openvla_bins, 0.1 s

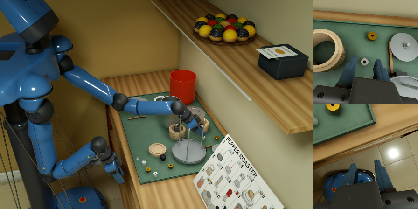R -174 351 1528, 37 77 52, 10 52 -85, 38. L 251 151 1767, 63 60 49, 13 55 -83, 38. Base. Camera 1156, 1 -84 -55

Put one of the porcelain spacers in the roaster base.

128 128 128 128 128 128 102 131 133 132 128 128 128 102 128 128 128
